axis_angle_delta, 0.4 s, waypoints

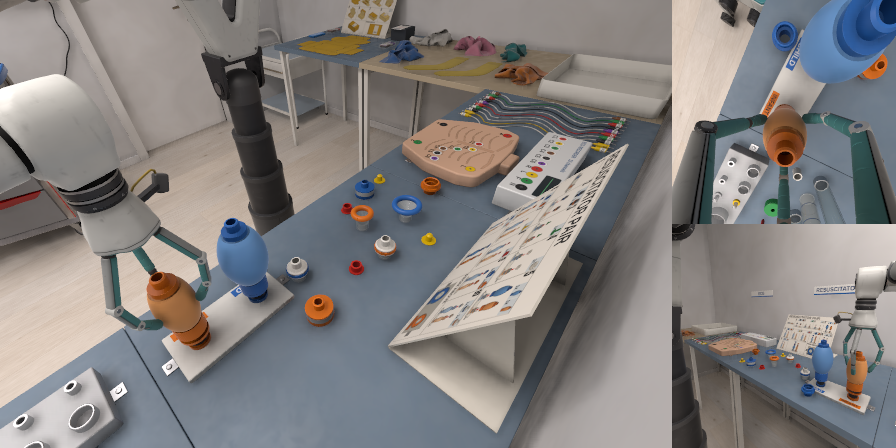R 441 -464 133, 0 0 -100, 100 -4 0, 61, tips 0 -35 200, 33 19 199, -33 19 199. Base. Camera 844 -484 540, -54 52 -67, 73 68 -6

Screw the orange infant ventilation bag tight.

position: -0.1 0.1 -0.1; rotation: 0.00 0.00 -1.00 28.7; gripper: 4.5; thumb: 0.0 1.3 -0.4; index: -1.6 -0.9 -0.4; middle: 1.7 -0.9 -0.4
base: 0.0 0.0 0.0
